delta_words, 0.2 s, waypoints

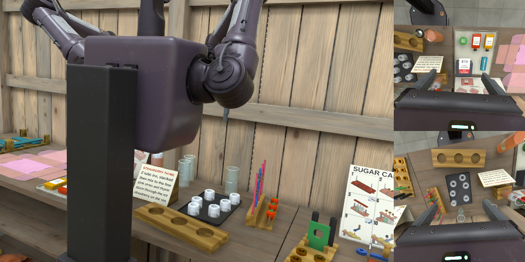R 68 166 1157, 0 100 -1, -86 1 52, 110. L -380 186 1291, 0 100 -1, -86 0 51, 110. Base. Camera 570, 1 19 98, 100 -7 0

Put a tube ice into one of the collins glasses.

R left 2 up 2 near 4 tipaway 0 L left 1 up 2 near 3 tipaway 0 B518506524
